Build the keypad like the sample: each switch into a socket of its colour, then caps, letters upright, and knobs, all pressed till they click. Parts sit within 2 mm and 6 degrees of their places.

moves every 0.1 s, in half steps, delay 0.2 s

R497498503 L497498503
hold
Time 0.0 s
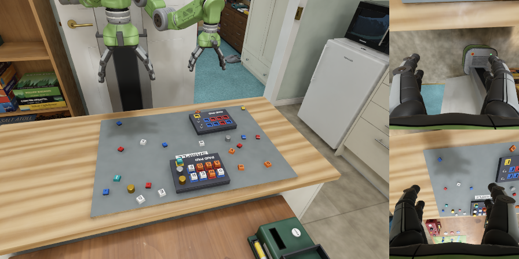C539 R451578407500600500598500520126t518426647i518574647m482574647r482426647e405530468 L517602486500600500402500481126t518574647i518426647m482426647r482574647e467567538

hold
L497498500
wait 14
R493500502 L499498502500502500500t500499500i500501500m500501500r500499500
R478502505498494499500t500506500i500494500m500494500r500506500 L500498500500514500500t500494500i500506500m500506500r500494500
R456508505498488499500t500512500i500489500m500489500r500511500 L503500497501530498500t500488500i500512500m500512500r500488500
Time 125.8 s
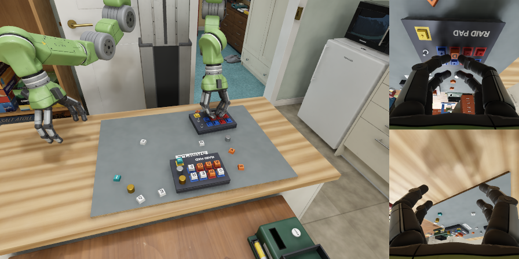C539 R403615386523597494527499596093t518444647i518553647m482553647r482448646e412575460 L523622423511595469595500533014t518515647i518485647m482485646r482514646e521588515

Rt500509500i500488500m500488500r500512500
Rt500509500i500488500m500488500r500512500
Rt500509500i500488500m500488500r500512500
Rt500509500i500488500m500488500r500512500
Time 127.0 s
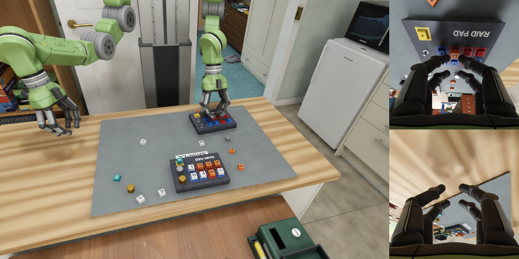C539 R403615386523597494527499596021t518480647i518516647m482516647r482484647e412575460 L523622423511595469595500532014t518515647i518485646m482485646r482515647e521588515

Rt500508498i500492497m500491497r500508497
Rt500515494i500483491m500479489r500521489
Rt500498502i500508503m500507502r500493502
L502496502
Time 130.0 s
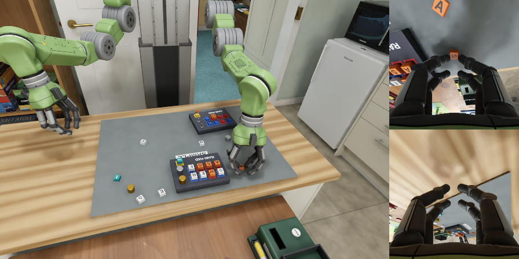C539 R403615386523597494527499596014t518485647i518514646m482515647r482485647e412575461 L541630363500598479600500500014t518515647i518485646m482485646r482515647e531565453

hold
hold
L499496504
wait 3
L499500504500502500500t500495500i500504500m500504500r500495500
L497500504
Lt500495500i500505500m500504500r500495500
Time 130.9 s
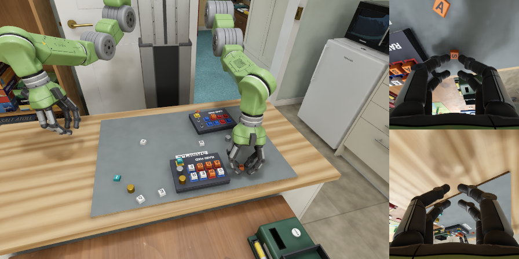C539 R403615386523597494527499596014t518485647i518514646m482515647r482485647e412575461 L541630363500598479600500500012t518514647i518485646m482485646r482515647e530565453

Lt500495500i500505500m500505500r500495500
L501498504t500495500i500505500r500495500
Lt500495500i500505500m500505500r500495500
Lt500499500i500501500m500505500r500496500
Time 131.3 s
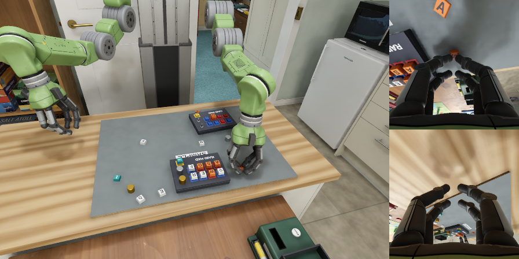C539 R403615386524597494527500596014t518485647i518514646m482515647r482485647e412575461 L540630363500598479600500499001t518507647i518490647m482491647r482508647e530565453

Lt500496498i500505497m500504498r500496498
Lt500490495i500514493m500511494r500488493
L502500502t500485492i500522489m500519489r500480489
L501490504t500483491i500525487m500521488r500479488
L498478508500504500500m500520489
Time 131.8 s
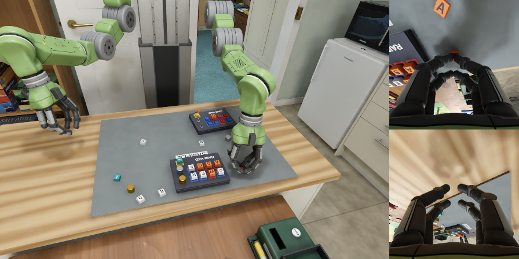C539 R403615386523597494527499596014t518485647i518514646m482515647r482485647e412575461 L540630363500598479600500499000t518506647i518490647m482494646r482505646e530565453

L495464527498516500500
L487460557500530500500
L478462590500548500500
L474466611500562500500
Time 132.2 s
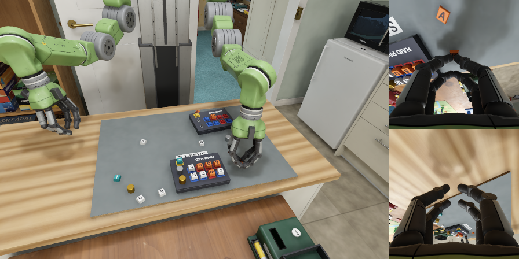C539 R403615386524597494527499596014t518485647i518514646m482515647r482485647e412575461 L539624369498598479599500488000t518506647i518490647m482494645r482505645e530568459

L472474623502568500500
L472480623502568500500
L473486619502566500500
L474490613502564500500
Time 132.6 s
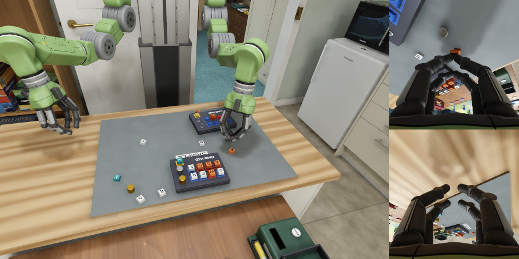C539 R403615386524597494527499596014t518485647i518514646m482515647r482485647e412575461 L533618394489598482583499444000t518506647i518490647m482494645r482504645e528576479

L477494606504558501500
L480498594504552501500
L485500579502544500500
L487504567502536500500
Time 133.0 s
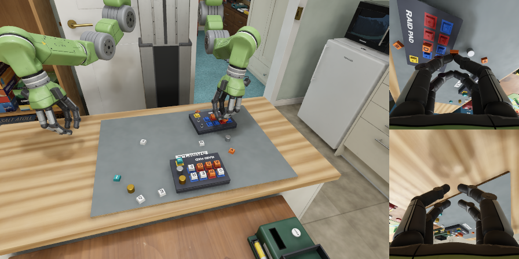C539 R403615386524597494527499596014t518485647i518514646m482515647r482485647e412575460 L527616416483598488552499415000t518506647i518490647m482494645r482504645e525577496

L490510551502526500500
L494514533502518500500
L499514518502510500500
L501510506
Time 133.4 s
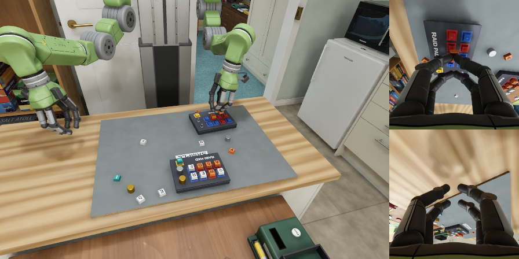C539 R403615386524597494527499596014t518485647i518514646m482515647r482485647e412575460 L525618427481598493534500406000t518506647i518490647m482494645r482505645e524577505

L502506502
hold
hold
hold
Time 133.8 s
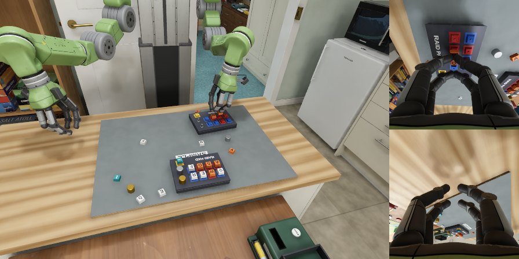C539 R403615386523597494527500596014t518485647i518514646m482515647r482485647e412575460 L525620428480598493532500405000t518506647i518490647m482494645r482505645e524578505

hold
hold
L500500502
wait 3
L502504502500500502500
L502508500
L502508500500498502500
L502506502
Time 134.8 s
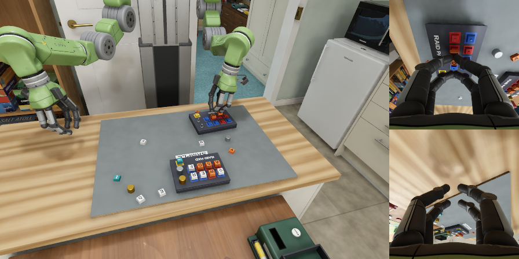C539 R403615386523597494527500596014t518485647i518514646m482515647r482485647e412575460 L525620428480598494532500405000t518506647i518490647m482494645r482505645e524578505

L502506502500500500500
L500506502
hold
hold
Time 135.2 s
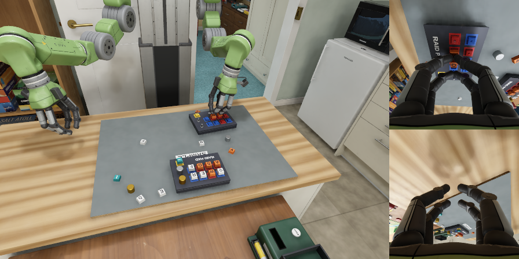C539 R403615386523597494527499596014t518485647i518514646m482515647r482485647e412575460 L525622427479598494533501406000t518506647i518490647m482494645r482505645e524579505

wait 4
L501508504t500481489i500528484m500523486r500476486
L501514506t500478487i500532480m500527483r500473482
L500522510i500533480m500528483r500472482
L500530512t500477487
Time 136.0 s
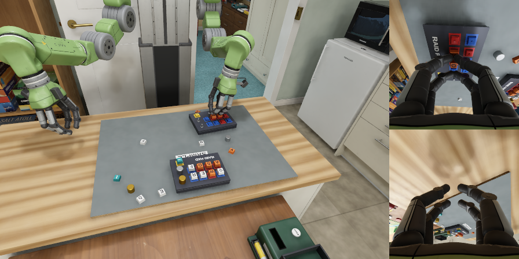C539 R403615386524597494527500596014t518485647i518514646m482515647r482485647e412575460 L525622427480598493533500406000t518506647i518490647m482494645r482504645e524579506

L499532514
L501536515
L501536515
hold
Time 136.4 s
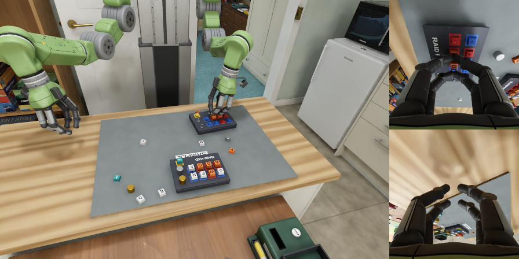C539 R403615386524597494528500596014t518485647i518514646m482515647r482485647e412575460 L525623428481598492533498406000t518507647i518491647m482494645r482504645e524580507

L500526508
L501516504
L502508502
L502500500
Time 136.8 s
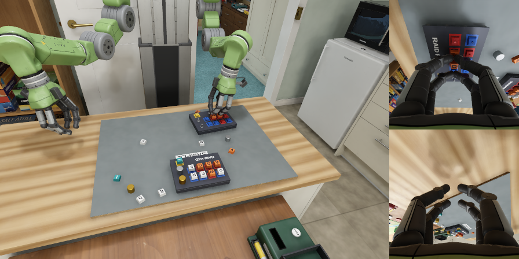C539 R403615386524597494527500596014t518485647i518514646m482515647r482485647e412575460 L525623428481598492533499406000t518507647i518491647m482494645r482504645e524579506

hold
L502500502
hold
hold
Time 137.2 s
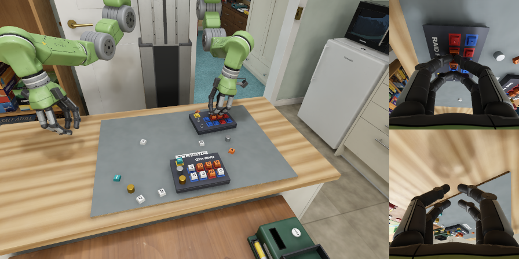C539 R403615386523597494527499596014t518485647i518514646m482515647r482485647e412575460 L525623427480598494533501406000t518506647i518490647m482494645r482504645e524579505

R516500491498514500500 Lt500478487
R533502476498528500500 Lt500484491i500525486m500520489r500481488
R555502458498546498500 Lt500498497i500508495m500504497r500497497
R572504443498562498500 L502498502t500507500i500496499m500492501r500509501
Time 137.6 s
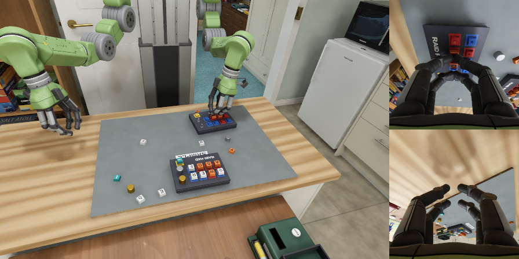C539 R406615383523597491537500593014t518485647i518514646m482515647r482485647e413577460 L525623427479598494533501406000t518506647i518490647m482494645r482504645e524579505

R586508433496572497500 L506484501t500509500i500494500m500491502r500510502
R591510430496578497500 L516468501500498500500t500509501i500493501m500492502r500508502
R591512432494578497500 L548462505500490502500t500504500i500496501
R584514435494576499500 L582464508500484502500r500502500
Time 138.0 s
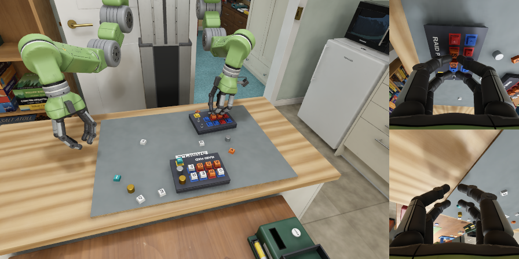C539 R423617369517596480578500563014t518485647i518514646m482515647r482485647e420581455 L526619427479598494534501406013t518515647i518486646m482487647r482513647e524578505

R577518442494570499500 L610472511500478500500t500499500
R569520448494562499500 L624478512498476500500
R557524458496550499500 L628484513498474500500
R545526468496540499500 L624488512500476500500
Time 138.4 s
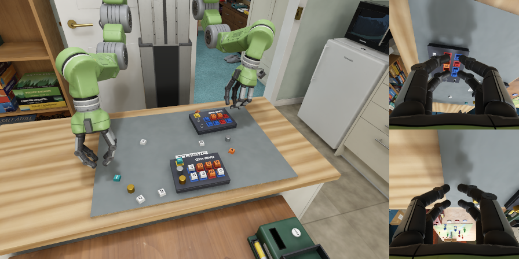C539 R440621355505596471599500516014t518485647i518514646m482515647r482485647e430580448 L548613429479597490547501412015t518515646i518485647m482485647r482515647e529574503

R529528479496528499500 L612492510500478500500
R514528489498516500500 L600494509498480500500
R507522497 L584496508498482498500
R500514502 L568496507498486498500
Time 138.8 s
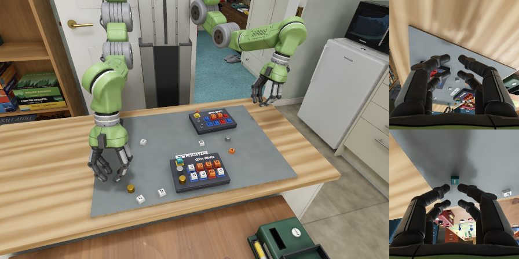C539 R447628350498595470600500494014t518485647i518514646m482515647r482485647e434578444 L575611431480597485563501422014t518515647i518485647m482485647r482515647e538571498

R497504504498500500500 L551498508500490498500
L538498505500492498500
L524498503500494498500
R498500502 L516496503
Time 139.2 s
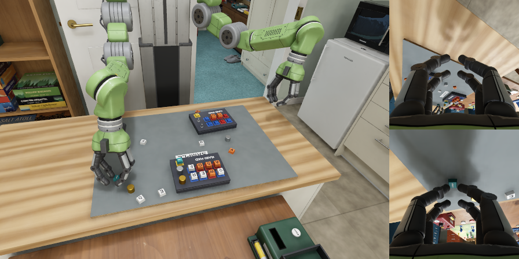C539 R447629350498595469600500494014t518485647i518514646m482515647r482485647e434579445 L585611432482597484568501427014t518515647i518485647m482485647r482515647e544570495

hold
hold
hold
hold
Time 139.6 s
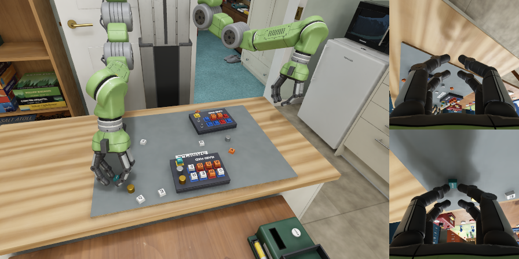C539 R447630350498595469600500494014t518485647i518514646m482515647r482485647e434579445 L587611432482597484569500428014t518515647i518485647m482485647r482515647e545570495

hold
R498498502 L496500499
R496498501
hold
hold
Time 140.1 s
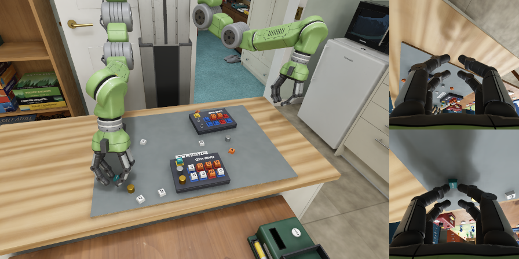C539 R447630350498595469600500494014t518485647i518514646m482515647r482485647e434579445 L587611432483597484569500428014t518515647i518485647m482485647r482515647e545570495

hold
R497500504500502500500t500506500i500495500m500495500r500506500
hold
R498500502500502500500t500506500i500495500m500494500r500506500
Rt500506500i500495500m500494500r500506500
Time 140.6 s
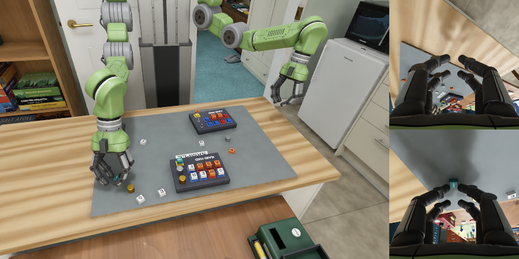C539 R446630350498595469600500493009t518488647i518513647m482513647r482487647e434579445 L587611432483597484569500428014t518515647i518485647m482485647r482515647e545570495

Rt500500499i500495500m500494500r500506500
Ri500495500m500495500
Rt500505498i500494497m500495497r500506497 L498498502
Rt500512495i500487493m500487492r500514492
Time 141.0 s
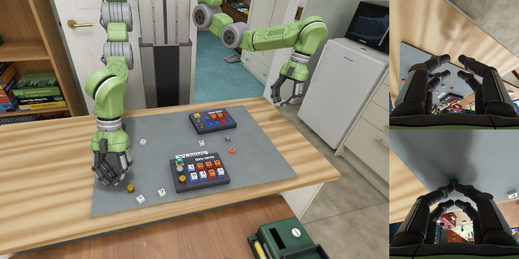C539 R446629350498595469600500492001t518492647i518508647m482507647r482493648e434578445 L587611432483597484569500428014t518515647i518485647m482485647r482515647e545570495

Rt500518492i500480488m500479487r500521487
R499500504t500518491i500477487m500478488r500522487
R499490504
R503480507500498500500
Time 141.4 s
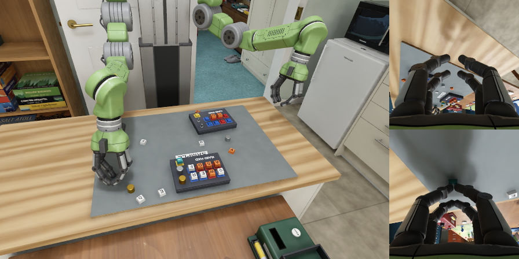C539 R446629350498595469600500492000t518492647i518508647m482506646r482495646e434579445 L587611432483597484569500428014t518515647i518485647m482485647r482515647e545570495

R516470521500484500500t500513494i500484492m500485493r500514493
R534466543500470500500t500509496i500489495m500491496r500509496
R552468565500454500500t500510496i500488494m500490495r500510495
R567472582500440500500t500511495i500485493m500487494r500513494
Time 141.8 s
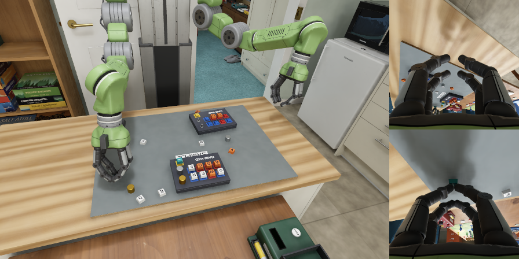C539 R449625353500595469600500500000t518492647i518509647m482506646r482495646e435580448 L587611432483597484569500428014t518515647i518485647m482485647r482515647e545570495

R576478592500434500500t500513494i500483491m500485492r500515492
R577482595500432500500t500514493i500481490m500483491r500517491
R577484597502430498500t500516493i500479489m500481490r500519490
R577486598502430498500t500517491i500476487m500479488r500521488
